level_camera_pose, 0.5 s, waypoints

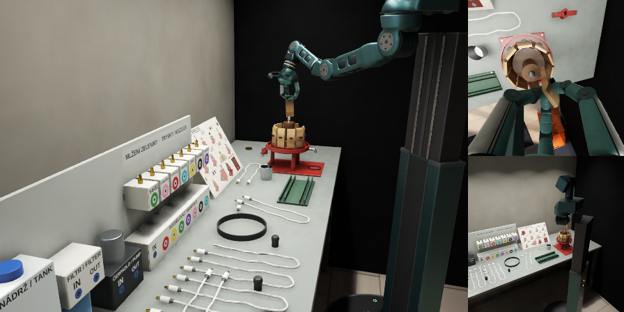R 274 285 1924, 13 97 22, 81 -23 55, 6, tips 0 -6 150, 17 10 152, -7 4 148. Base. Camera 637, 0 29 96, 100 1 0
R569571731513597522581477555006t500500500i500500500m500500500 B500500500

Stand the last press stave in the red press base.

R586587733519598503594482470003t500515491i474485484m516491489 B500500501
